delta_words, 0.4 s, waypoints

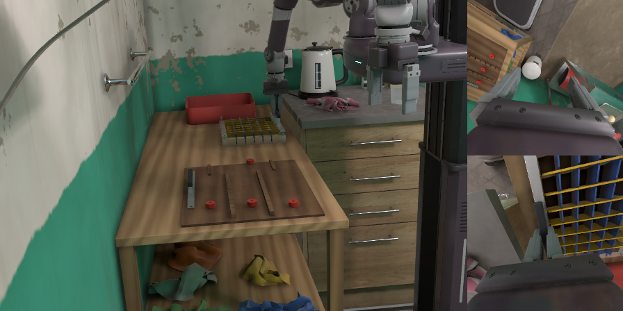R 138 488 2079, 0 100 0, -100 0 -7, 13. L 307 253 1095, 0 100 0, 41 0 -91, 94. Base. Camera 571, -2 30 95, 100 6 0

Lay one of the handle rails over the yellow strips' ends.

R down 12 tipaway 0 close 6 B500500500
